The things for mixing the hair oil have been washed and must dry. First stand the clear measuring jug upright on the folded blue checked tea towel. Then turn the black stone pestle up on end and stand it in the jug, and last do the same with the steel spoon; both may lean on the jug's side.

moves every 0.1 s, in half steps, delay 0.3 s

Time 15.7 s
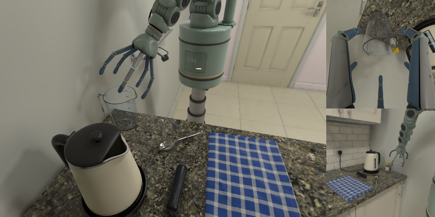C539 R458580393441576474459443428166t500410691i585472692m553572692r448572692l415472692e536481428

R483560495t500502500i498501500m499498500r501499500l502501500
R483562494t500506501i493502501m496494501r504494501l507502501
R485554493t500503500i499500500m499499500r501499500l501500500
R488546496t500503500i496501500m498497500r502497500l504501500
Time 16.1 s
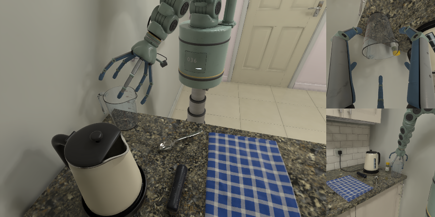C539 R456589392441576474459444428168t500410691i586472692m553573692r447573692l414472692e533488425

R490534497i497501499m498498499r502498499l503501499
R495518498t500502500
Rt500503500i497501500m498498500r502498500l503501500
Rt500501501i497501501m498497501r502497501l503501501
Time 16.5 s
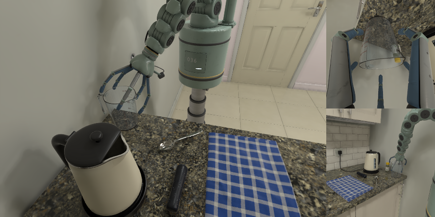C539 R453599391441576474459444428158t500415692i581474692m550569692r450569692l419474692e530498424

Rt500508501i487504502m492489502r508489502l513504502
Rt500503500i497501500m498497500r502498500l503501500
Rt500507499i495502499m497496499r503496499l505502499
Rt500508499i506498499m496495499r504495499l506502499
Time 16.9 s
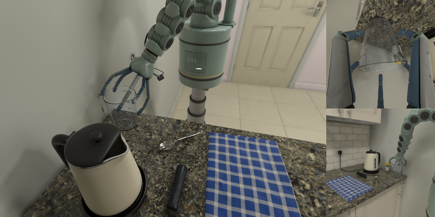C539 R453599391441576474459444428151t500417692i577475692m548566692r452565692l423475692e530498423

Rt500509499m494492499r506492499l510503499
Rt500508500m493491500r507491500l511504500
R500500500t500495500m500501500r507491500l499500500
Rt500503501i489503501m494491501l509503501
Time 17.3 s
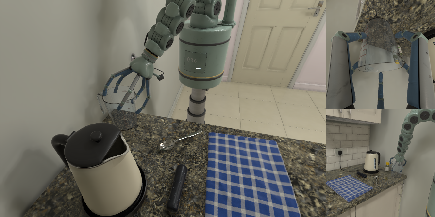C539 R453599391441576474459444428131t500427691i574476692m542558692r458557692l432478692e530498423

Rt500511501i479507502m488483500r508488500l519506500
R500498500t500519500i472509501m483476499r511484499l527509499
R504488499i478507500l527509498
R508472497i480507500m483477498l528509498
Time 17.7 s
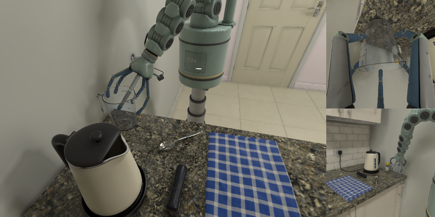C539 R453599391441576474459444428120t500428692i572477692m541556692r466547692l435479692e530498423

R521454492498494501500
R534440488500490500500
R555438476500484500500m483478498
R574442463501480502500
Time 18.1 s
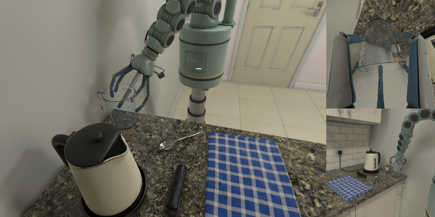C539 R454596390441576473460443428106t500431692i569478693m540555692r476533691l435479692e530496424

R586454456501478502500
R590464454500478500500m482478498l527510498
R592478454502476499500m482478498l527510498
R595484451500476500500m482478498l527510498
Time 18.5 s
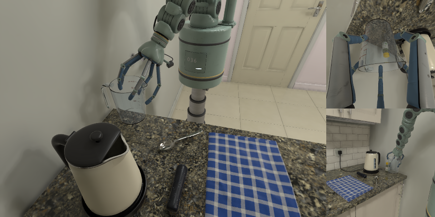C539 R467583384444576465470443424105t500431692i569478693m540555692r476533691l435479692e537483426

R597488450500476500500m482478498l527510498
R597492452499474498500m482479498l527510498
R595496452499474498500m482479498l527511498
R596500454500474500500m481479498l527511498
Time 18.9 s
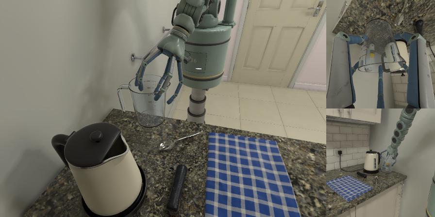C539 R487579373451576457483443420105t500431692i569478693m540555692r476533691l435479692e550478428

R599500456500472500500m481479498l527511498
R599502457499472498500m481479498l527511498
R598506460499470498500m481479498l527511498
R599510462500468500500m481479498l527511498
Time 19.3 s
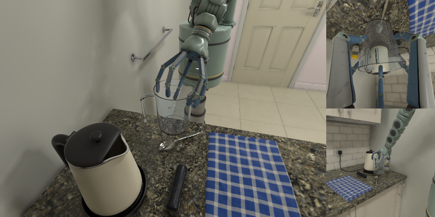C539 R508578363460576448499443418105t500431692i569478693m540555692r476532691l435479692e560477428

R598516464502466499500i481507500m481479498l527511498
R597520467501466497500i481507500m480479498l526511498
R593528470501464497500i481507500m480480498l526511498
R590536472499462498500i481507500m480480498l527512498
